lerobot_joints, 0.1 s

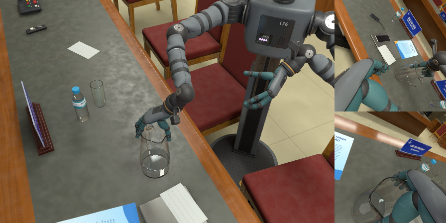R joints 89 35 -104 66 59 -86 115, 576 -312 200, 7 2 -100, 22 -98 -1, 96, tips 18 -8 124, 21 108 123, 4 101 125, -13 98 122, -28 96 106. L joints 52 38 -52 143 42 -78 138, 377 -40 350, 8 -92 -39, -86 -26 43, 96, tips 15 12 123, 21 -106 124, 4 -106 125, -13 -107 122, -28 -104 102. Torso joints 784. Camera 1260 13 1101, -65 -26 -72, -36 93 -1
{"right_j1.pos": 89.1, "right_j2.pos": 35.0, "right_j3.pos": -104.1, "right_j4.pos": 66.0, "right_j5.pos": 59.0, "right_j6.pos": -85.8, "right_j7.pos": 115.0, "right_grip.pos": 100, "right_thumb_x.pos": 18.2, "right_thumb_y.pos": -7.5, "right_thumb_z.pos": 123.5, "right_index_x.pos": 20.7, "right_index_y.pos": 107.6, "right_index_z.pos": 123.2, "right_middle_x.pos": 3.9, "right_middle_y.pos": 101.2, "right_middle_z.pos": 125.4, "right_ring_x.pos": -12.9, "right_ring_y.pos": 98.1, "right_ring_z.pos": 121.5, "right_little_x.pos": -27.5, "right_little_y.pos": 96.3, "right_little_z.pos": 106.4, "left_j1.pos": 51.8, "left_j2.pos": 38.4, "left_j3.pos": -51.7, "left_j4.pos": 142.6, "left_j5.pos": 42.3, "left_j6.pos": -78.5, "left_j7.pos": 137.9, "left_grip.pos": 100, "left_thumb_x.pos": 15.0, "left_thumb_y.pos": 12.0, "left_thumb_z.pos": 123.1, "left_index_x.pos": 21.1, "left_index_y.pos": -105.6, "left_index_z.pos": 124.2, "left_middle_x.pos": 4.0, "left_middle_y.pos": -106.2, "left_middle_z.pos": 125.3, "left_ring_x.pos": -12.6, "left_ring_y.pos": -106.9, "left_ring_z.pos": 121.5, "left_little_x.pos": -28.2, "left_little_y.pos": -104.4, "left_little_z.pos": 102.2, "t1.pos": 784.1}

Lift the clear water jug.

{"right_j1.pos": 91.1, "right_j2.pos": 39.5, "right_j3.pos": -103.7, "right_j4.pos": 73.9, "right_j5.pos": 57.4, "right_j6.pos": -84.7, "right_j7.pos": 111.7, "right_grip.pos": 85, "right_thumb_x.pos": 13.5, "right_thumb_y.pos": 22.7, "right_thumb_z.pos": 124.4, "right_index_x.pos": 19.7, "right_index_y.pos": 81.8, "right_index_z.pos": 128.7, "right_middle_x.pos": 3.9, "right_middle_y.pos": 82.0, "right_middle_z.pos": 125.0, "right_ring_x.pos": -11.7, "right_ring_y.pos": 89.9, "right_ring_z.pos": 122.0, "right_little_x.pos": -27.8, "right_little_y.pos": 97.5, "right_little_z.pos": 105.9, "left_j1.pos": 51.6, "left_j2.pos": 38.6, "left_j3.pos": -51.7, "left_j4.pos": 143.0, "left_j5.pos": 42.1, "left_j6.pos": -78.5, "left_j7.pos": 138.1, "left_grip.pos": 100, "left_thumb_x.pos": 15.0, "left_thumb_y.pos": 12.0, "left_thumb_z.pos": 123.1, "left_index_x.pos": 21.1, "left_index_y.pos": -105.6, "left_index_z.pos": 124.2, "left_middle_x.pos": 4.0, "left_middle_y.pos": -106.2, "left_middle_z.pos": 125.3, "left_ring_x.pos": -12.6, "left_ring_y.pos": -106.9, "left_ring_z.pos": 121.5, "left_little_x.pos": -28.2, "left_little_y.pos": -104.4, "left_little_z.pos": 102.2, "t1.pos": 784.8}
